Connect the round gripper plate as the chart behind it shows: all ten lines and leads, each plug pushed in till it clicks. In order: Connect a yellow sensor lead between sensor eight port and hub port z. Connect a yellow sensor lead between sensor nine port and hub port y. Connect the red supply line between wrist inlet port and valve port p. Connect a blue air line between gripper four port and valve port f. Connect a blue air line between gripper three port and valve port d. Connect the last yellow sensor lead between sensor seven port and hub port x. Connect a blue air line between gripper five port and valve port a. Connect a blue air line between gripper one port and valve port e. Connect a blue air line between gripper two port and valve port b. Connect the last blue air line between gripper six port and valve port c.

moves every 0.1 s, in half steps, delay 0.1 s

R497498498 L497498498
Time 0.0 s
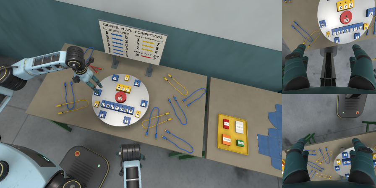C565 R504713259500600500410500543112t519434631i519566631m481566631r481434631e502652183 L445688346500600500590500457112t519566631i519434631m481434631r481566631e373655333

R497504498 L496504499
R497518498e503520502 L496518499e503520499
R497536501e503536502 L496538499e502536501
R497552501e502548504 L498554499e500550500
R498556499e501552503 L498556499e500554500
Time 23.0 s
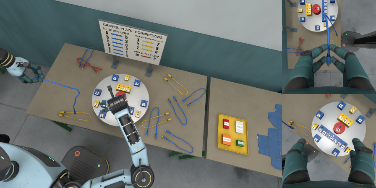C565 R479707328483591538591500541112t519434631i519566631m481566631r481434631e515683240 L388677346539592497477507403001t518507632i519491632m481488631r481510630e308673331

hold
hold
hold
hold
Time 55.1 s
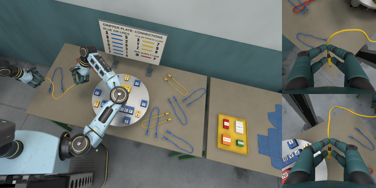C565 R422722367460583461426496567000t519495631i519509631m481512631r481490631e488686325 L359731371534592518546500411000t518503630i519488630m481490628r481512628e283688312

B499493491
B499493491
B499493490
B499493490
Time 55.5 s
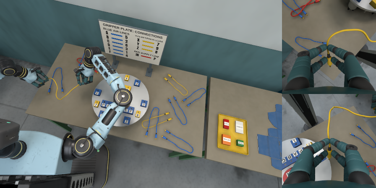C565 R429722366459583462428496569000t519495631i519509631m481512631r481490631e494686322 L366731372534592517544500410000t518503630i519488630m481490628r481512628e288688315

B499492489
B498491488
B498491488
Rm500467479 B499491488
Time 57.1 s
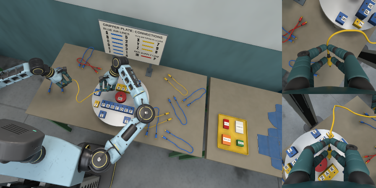C565 R464722355454583469440496580000t519497630i519509632m481512631r481490631e522686301 L403731371537592511529500404000t518503630i519488630m481490628r481512628e318688327

B498490486
B499490487
B499490487
B498490487
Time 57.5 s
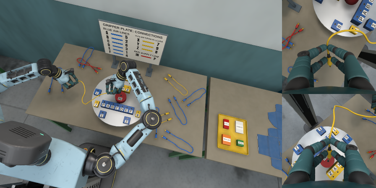C565 R473722351452583471443496582000t519497630i519509632m481512631r481490631e528686295 L413731370537592510525500403000t518503630i519488630m481490628r481512628e326688330

B498490487
B499491487
B499491488
B499491489
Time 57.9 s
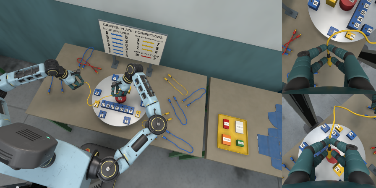C565 R482722347451583473447496585000t519497630i519509632m481512631r481490631e534686289 L422731368537592508521500402000t518503630i519488630m481490628r481512628e333688332

B499492489
B499493489
B499493490
B499493491
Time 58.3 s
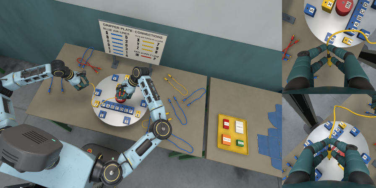C565 R488722344450583475450496586000t519497630i519509632m481512631r481490631e539686284 L430731367538592507518500402000t518503630i519488630m481490628r481512628e339688333

B499493492
B499494493
B499495493
B499495493
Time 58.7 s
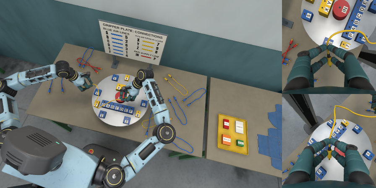C565 R493722341450583476452496587000t519497630i519509632m481512631r481490631e542686280 L435731365538592506515500401000t518503630i519488630m481490628r481512628e344688334

B499496494
B499497495
B500497496
B500497497
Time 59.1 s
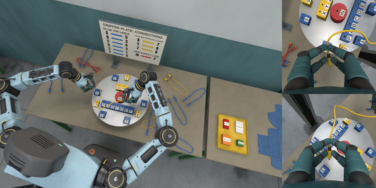C565 R497722339449583477453496588000t519497630i519509632m481512631r481490631e544686278 L439731364538592505513500401000t518503630i519488630m481490628r481512628e347688335

hold
B500499499
hold
B499494492
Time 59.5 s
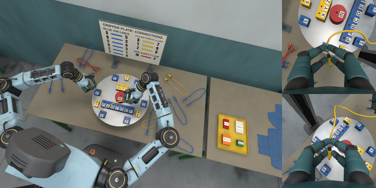C565 R498722338449583477454496589000t519497630i519509632m481512631r481490631e545686277 L440731364538592505513500401000t518503630i519488630m481490628r481512628e348688335

B497483477
B495470460
B493462449
B492459446
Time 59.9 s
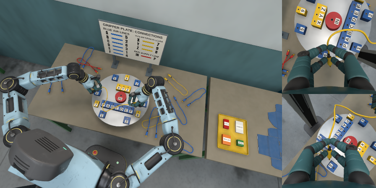C565 R513722328448583482462496592000t519497630i519509632m481512631r481490631e559686258 L458731359539592502504500400000t518503630i519488630m481490628r481512628e369688337

B493464451
B496474465
B498488484
hold
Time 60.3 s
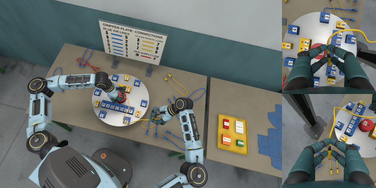C565 R539722307445583489474495596000t519497630i519509632m481512631r481490631e570686239 L488731345538593497491501400000t518503630i519488630m481490628r481512628e390688337

hold
hold
hold
hold
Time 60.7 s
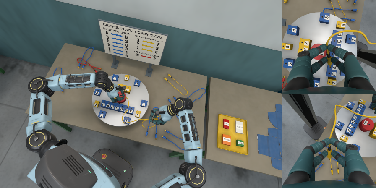C565 R536722309446583488474496596000t519497630i519509632m481512631r481490631e570686239 L485731347538592497492500400000t518503630i519488630m481490628r481512628e389688337

L501498496
hold
hold
hold
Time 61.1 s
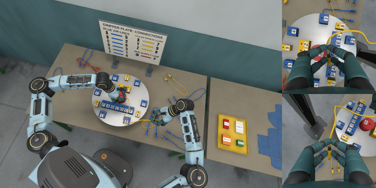C565 R537722309446583489474496596000t519497630i519509632m481512631r481490631e570686239 L486731346538592497492500400000t518503630i519488630m481490628r481512628e390688337

hold
hold
hold
hold
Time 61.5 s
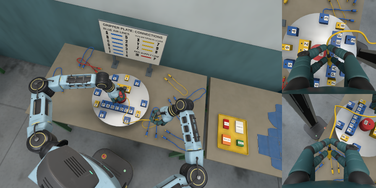C565 R537722309446583489474496596000t519497630i519509632m481512631r481490631e570686239 L486731346538592497492500400000t518503630i519488630m481490628r481512628e389688337

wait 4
Rt500521487
R498500499499502502500 L499498502499498497500
R488502507497512508500 L497494512499492487500
R480504515497526515500 L495490528501486474500
R468506526496542527500 L492488543502478458500
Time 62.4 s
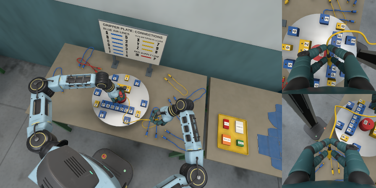C565 R536722310442581491480496598000t519498630i519509632m481512631r481490631e570687239 L486730348544590498496500400000t518503630i519488630m481490628r481512628e386689336

R461508532496552534500 L490486554505472446500
R458510534500558539500 L490486561508470438500
R458512534504562541500 L491486559511470437500
R459512532508564544500e516540441 L494488559516470438500
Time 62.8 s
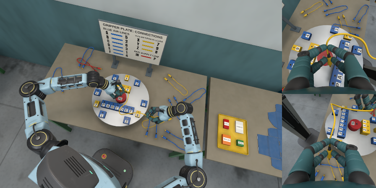C565 R529724316428569509509496600000t519498630i519509632m481512631r481490631e572693233 L486728358568573509511502401000t518503630i519488630m481490628r481512628e373692330

R463514530511562544500 L497490554517472439500
R466514525517560543500 L502494547519476443500
R471514521520558542500 L505496542520482449500
R474514516523556540500 L509500533522488454500
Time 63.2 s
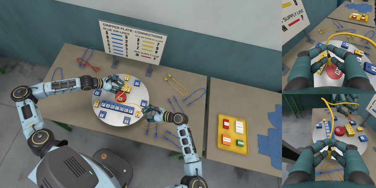C565 R522726323422548541545497589000t519498630i519509632m481512631r481490631e574700222 L486726368586544528528505404000t518503630i519488630m481490628r481512628e367695325

R479516513526554537500 L515504525521492459500
R482520509531552536500 L521510519521498461500
R482528509535552534500 L525520520522498464500
R482542512536548529500e441630452 L527536521520500467500
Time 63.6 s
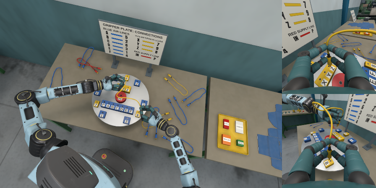C565 R519728326432522570571497570000t519497630i519509632m481512631r481490631e572711212 L489726373592518535533509406000t518503630i519488630m481490628r481512628e370709323

R484558513530542523500e415646461 L527554521516498472500
R490566510521530515500e414624473 L521564515511498483500
R494568508 L514566507506498492500
R497554505 L507554500
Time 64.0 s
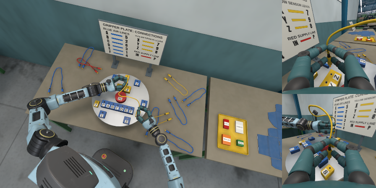C565 R517738329448502585585497553000t519498630i519509632m481512631r481490631e559732207 L494735376594501535535512407000t518503630i519488630m481490628r481512628e377723320

R497538501 L504538498
R498520499 L501520498
R499510497
hold
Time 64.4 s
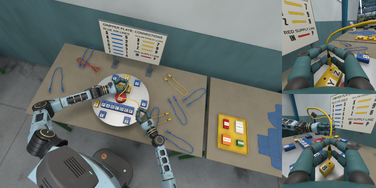C565 R516744330449500586586497551000t519497630i519509632m481512631r481490631e555736207 L495742377593500536535513407000t518503630i519488630m481490628r481512628e379725319

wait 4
R500498500
hold
hold
R499498497
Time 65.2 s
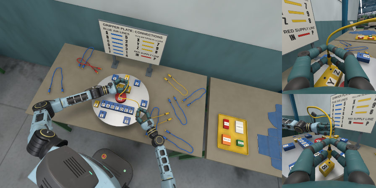C565 R516744330449500586586497551000t519497630i519509632m481512631r481490631e555736207 L495742377593500536535513407000t518502630i519488630m481490628r481512628e379725319

hold
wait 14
R502510497499500502500 L499508497499500502500
R503520495499500504500 L499516497
R502522497 L501518498499500502500
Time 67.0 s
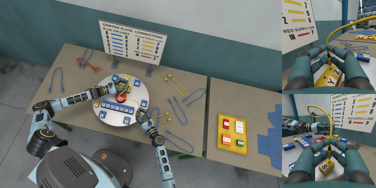C565 R517746329449500586586498551000t519497630i519509632m481512631r481490631e555736207 L495743377593501536535512407000t518502630i519488630m481490628r481512628e379725319

R499518502 L504514501499500502500
R497512505 L507510500
R496508507 L506508502
hold
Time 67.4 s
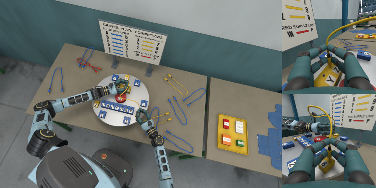C565 R516749330449500586586499551000t519497630i519509632m481512631r481490631e552738207 L496746377593502536535512407000t518502630i519488630m481490628r481512628e380726319

R498504499 L501502498
R499508497 L499506497
R501512498 L499510497r500475486
L498510499
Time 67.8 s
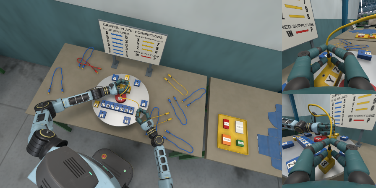C565 R516750330449500586586498551000t519497630i519509632m481512631r481490631e552739207 L496746377593502536535512407000t518502630i519488630m481489628r481512628e381726319

L500508500
hold
hold
hold
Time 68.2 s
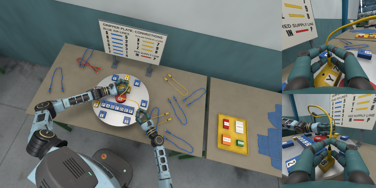C565 R516750330449499586586498551000t519497630i519509632m481512631r481490631e551739208 L496747377593502536535512407000t518502630i519488630m481489628r481512628e381726319

R498510499 L498508499
R498514499 L498514499
R498518499 L498518499
R500520500 L500520500
L500518500
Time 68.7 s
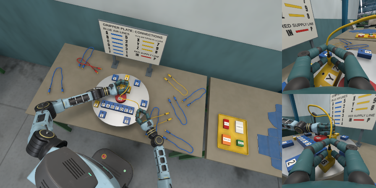C565 R516751330449499586586498551000t519497630i519509632m481512631r481490631e550740208 L495748377593501536535513407000t518502630i519488630m481489628r481512628e381727319

hold
hold
hold
hold
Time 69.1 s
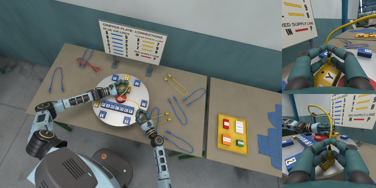C565 R516752330449499586586498551000t519497630i519509632m481512631r481490631e550740208 L495749377593501536535513407000t518502630i519488630m481489628r481512628e381727319

R499508502 L500508500
R499506502t500516490i500472482m500472484r500526484 L500506500t500485491i500526485m500520489r500480489
R499504502t500501497i500488493m500487494r500511494 L500504500t500499498i500512495m500508498r500492498
R500502500t500489501i500504499m500501500r500496500 L500502500t500512501i500498500m500496502r500503502
Rt500486501i500508499m500504500r500493500 L500500500t500515502i500495501m500494503r500505503
R499500497t500486501i500510500m500505500r500493500 L500500500t500515501i500493501m500494502r500505502
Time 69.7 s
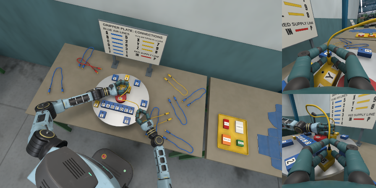C565 R517752330449500586586499551005t519489631i519510630m481514631r481487631e550740208 L495749377593502536535512407007t518511630i519488630m481486630r481515630e381727319

R502496489t500492501i500507501r500494501 L491494496t500507501i500495501
R509494477t500498500m500502500r500498500 L476492489t500501500m500498501r500502501
R520492460t500501500 L459492482r500500501
R527490450498498499500r500501500e510488456 L450492478502500504500r500499500
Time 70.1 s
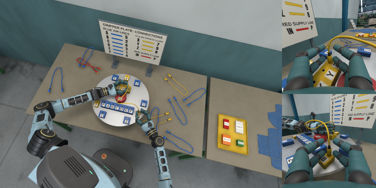C565 R518751327449500586586499551019t519482631i519517631m481517631r481482631e551739204 L492748376593502536535512407018t518517631i519483631m481482632r481518632e378726317

R531484451484492492500m500499500e548452465 L460490477505500521500m500501499
R528476459470486484500e587408486 L479490481511498541500m500501499
R521472473459480479500i500499500 L502492487515494556500
R516476487454478476500 L520496492518490563500e512452539
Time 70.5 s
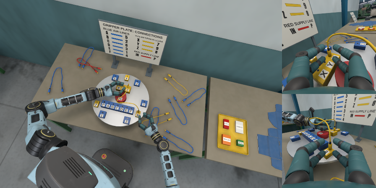C565 R522748320444516581582500557018t519483631i519517631m481517631r481483631e563726201 L487747373591519538533524409017t518517631i519483631m481483631r481517631e371720318

R512476493450476471500 L531498497518488566500e535462548
R511478498449472465500 L539496500520486567500e557474551
R511480498447464461500 L540488501515486563500
R512482496447458461500 L541476504511490558500
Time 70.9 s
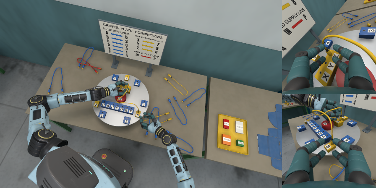C565 R524745319438548561572505570017t519483631i519516631m481516631r481483631e573709211 L494747373574546548527546415017t518517631i519483631m481483631r481517631e379715326

R514484490448450460500 L538464504503496548500
R513484485450444459500 L536454508499502540500
R512486482456440458500 L533448508495508533500
R510488478459436457500 L530442509491512528500
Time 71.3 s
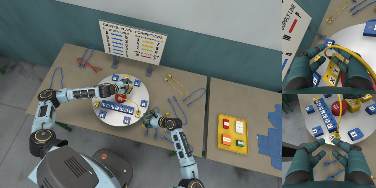C565 R526744316439576523549513586017t519483631i519516631m481516631r481483631e572702228 L500741375559564549514552416017t518517631i519483631m481483631r481517631e392711333

R510490475464432456500 L528436509488514525500
R510492471467430456500e462448598 L525430510485518521500
R511494466472430456500e463448583 L525428510484520520500
R511494466476430457500 L523428509482522516500
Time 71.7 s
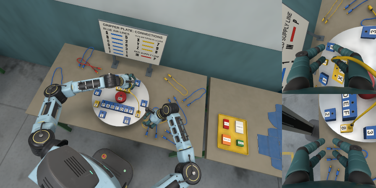C565 R529743311460590485516523596017t519483631i519516631m481516631r481483631e567694244 L505730377554575538498546411017t518517631i519483631m481483631r481518632e402703337

R511496469480438462500 L519434508483520515500r500499499
R508496474486450471500 L514448505486518510500
R504498483491468482500 L509468501493510507500
L503484499
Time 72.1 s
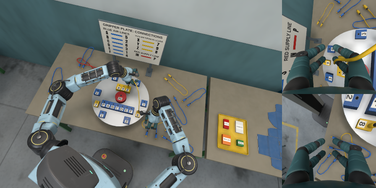C565 R532743306485593467491532594017t519483631i519516631m481516631r481483631e563690250 L508721378551582525485537409017t518517631i519483631m481483631r481517631e410697338

hold
L499498497500500500500
Lr500499500
hold
hold
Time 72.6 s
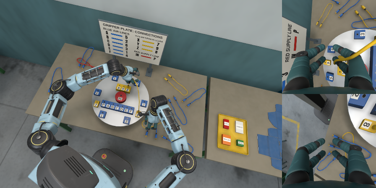C565 R532743306487593466489533594017t519483631i519516631m481516631r481483631e562690251 L508720378551582525484537408017t518517631i519483631m481483631r481517631e411697338

hold
R498500496 Lr500499500
hold
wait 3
B504498499
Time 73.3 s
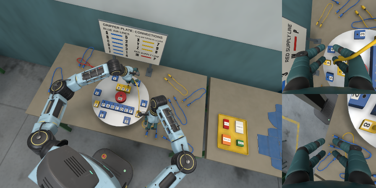C565 R531743306487593466489533594017t519483631i519516631m481516631r481483631e562690251 L508720378551582525484537408017t518517631i519483631m481483631r481517631e411697338

B511495497
B519491495
B526487493
B532484491
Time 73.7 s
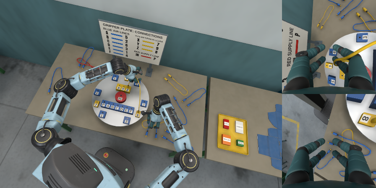C565 R539743309487593466491533594017t519483631i519516631m481516631r481483631e570690254 L517720382552582524483537409017t518517631i519483631m481483631r481517631e420697343

B538481489
B543478487
Lr500491498 B547476486
Li500501500r500489497 B550475485
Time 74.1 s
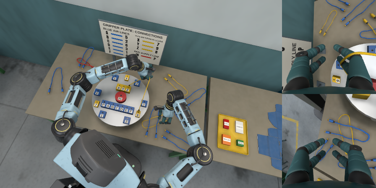C565 R559743317486593467494533594017t519483631i519516631m481516631r481483631e588690260 L537723389552583522478538410022t518521632i519483631m481483631r481533633e440698355

Lt500491498i500507498m500507498r500481496 B552474484
L495478489498496499500t500483495i500516494m500515494r500470492 B500500499
Lt500478492i500523489m500523489r500462488
L523500506492496504500i500518491m500518491r500467489
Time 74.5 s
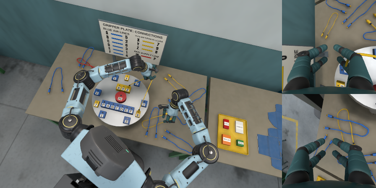C565 R559741316486594468494532595017t519483631i519516631m481516631r481483631e590690261 L536724388553581524477542412000t518512629i519496626m481495626r481521630e438699356

Lt500489496m500511495
L518486505t500490496i500508496m500504499r500481493
Lr500481494
Li500508496
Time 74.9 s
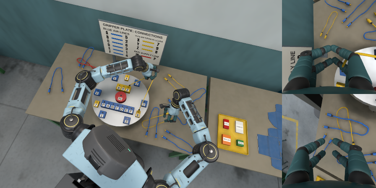C565 R561743317485593467494533594017t519483631i519516631m481516631r481483631e590690261 L538726389552582523476540411000t518510628i519499625m481504623r481516628e439700356

R505500496
Li500509496m500503499
Lr500480493
L504498498500500500500t500489496
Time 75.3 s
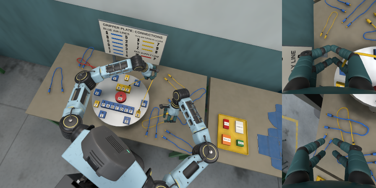C565 R561743317485593467494533594017t519483631i519516631m481516631r481483631e590690261 L538726389552582523476540411000t518510628i519499626m481504623r481516628e439700356

Li500509495m500503498
hold
Lt500489495i500510494m500505497r500481492
Li500511494
